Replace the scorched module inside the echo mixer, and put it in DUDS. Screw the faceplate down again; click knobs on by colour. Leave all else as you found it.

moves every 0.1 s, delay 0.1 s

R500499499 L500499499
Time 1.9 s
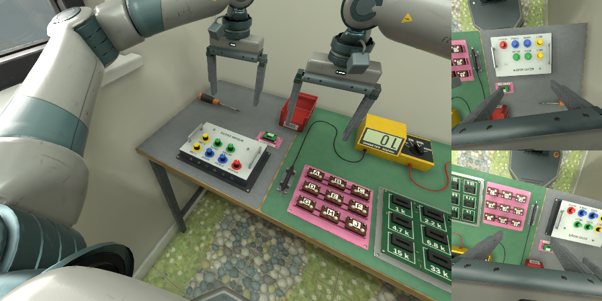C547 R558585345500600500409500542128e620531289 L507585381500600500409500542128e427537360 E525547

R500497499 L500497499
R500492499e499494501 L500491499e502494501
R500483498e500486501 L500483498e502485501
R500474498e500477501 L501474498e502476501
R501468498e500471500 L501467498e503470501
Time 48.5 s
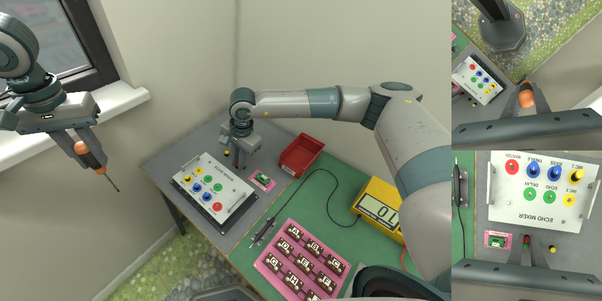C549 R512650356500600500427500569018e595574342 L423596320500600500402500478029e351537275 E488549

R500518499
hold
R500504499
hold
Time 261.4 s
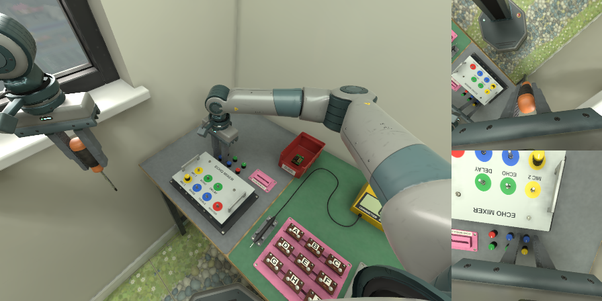C549 R495655371500600500427500568034e576577347 L424595318500600501403500476029e353523271 E488549

hold
R501499499501500500466
hold
hold
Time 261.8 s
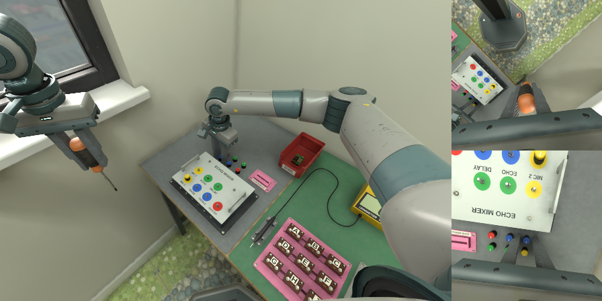C549 R495656371500600500427500568018e576577347 L424595318500600501403500476029e353523271 E488549

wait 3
R501498499
R501493499
R500484499
R500470499
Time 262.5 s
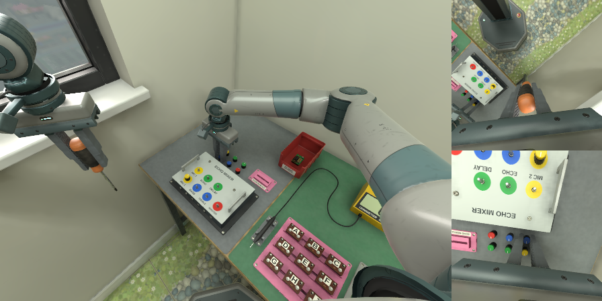C549 R495655371500600501427500568018e576576347 L424595318500600501403500476029e353523271 E488549

R500457498
R497453492
R493457482
R486470468
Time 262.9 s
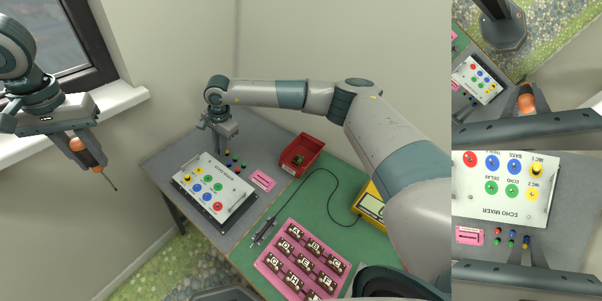C549 R495642370500600501427499568018e577569348 L424595318500600501403500476029e353523271 E488549

R480482456499500500500
R475492447
R473497442
R472499440
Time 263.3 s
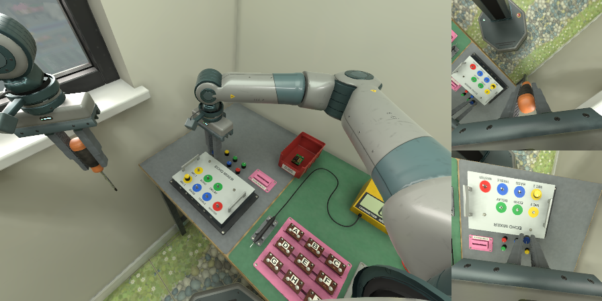C549 R488636356500600501427500568018e572568349 L424595318500600501403500476029e353523271 E488549

R473499441
R476502448
R481505457
R487510471
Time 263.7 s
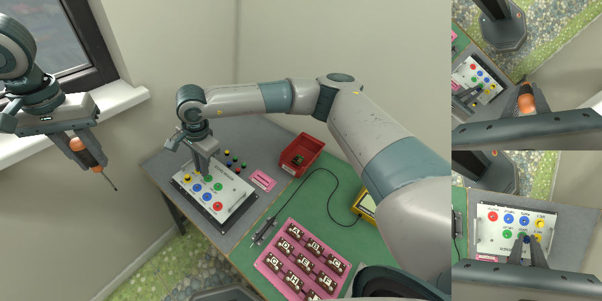C549 R479637339500600501427500568018e563571349 L424595318500600501403500476029e353523271 E488549

R494513483
R498511492
hold
hold
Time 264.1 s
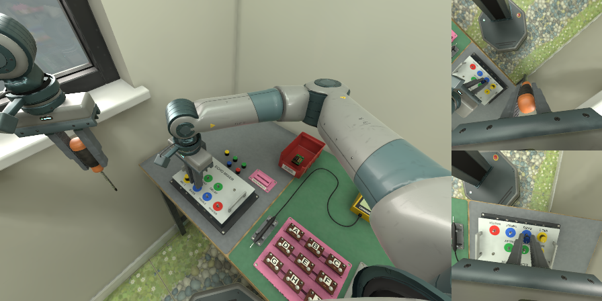C549 R477640333500600500427500568018e560573349 L424595318500600501403500476029e353523271 E488549

hold
hold
R501500499
R501502499
R501505499
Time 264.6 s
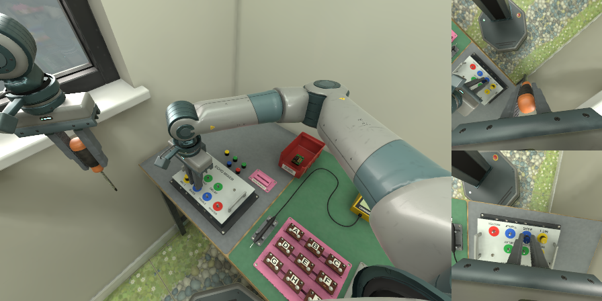C549 R477641333500600500427500568018e560574349 L424595318500600501403500476029e353523271 E488549

R501506499
R501506499
R501504499
hold
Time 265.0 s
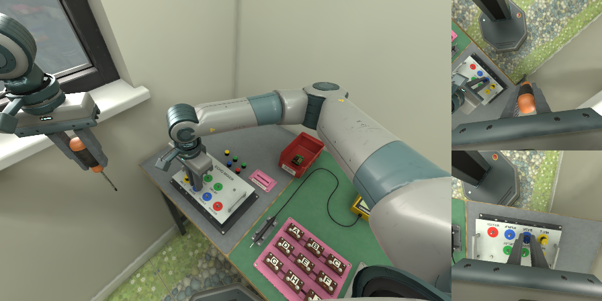C549 R477643333500600500427500568018e560575348 L424595318500600501403500476029e353523271 E488549

hold
hold
R501503499
R501506499
R501510499
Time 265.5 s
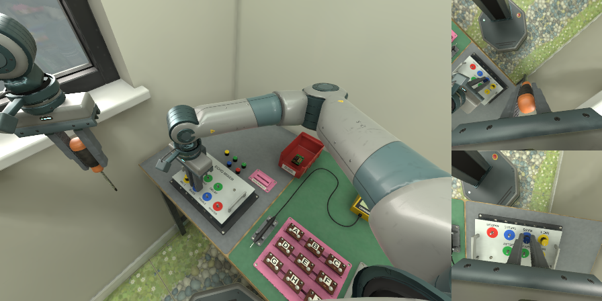C549 R477644333500600500427500568018e560576348 L424595318500600501403500476029e353523271 E488549

R501511500
hold
hold
R501507499
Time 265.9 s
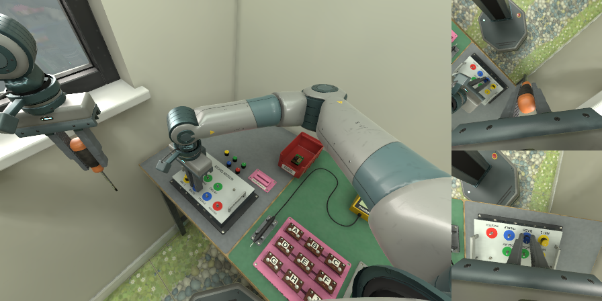C549 R476644333500600500427500568018e560576349 L423596319500600501403500476029e353523272 E488549

R501503499
R501500499
R501497499
R501496499
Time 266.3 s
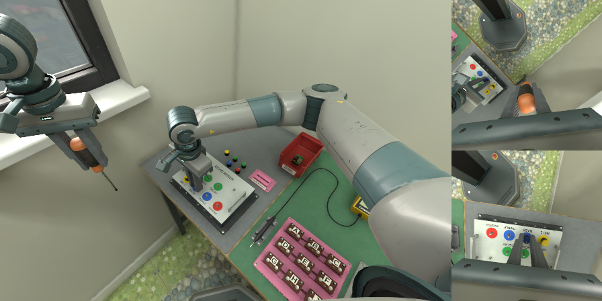C549 R477644333500600500427500568018e560576348 L424596319500600500403500476029e353523271 E488549

hold
hold
R501497499500500500516
R501498499
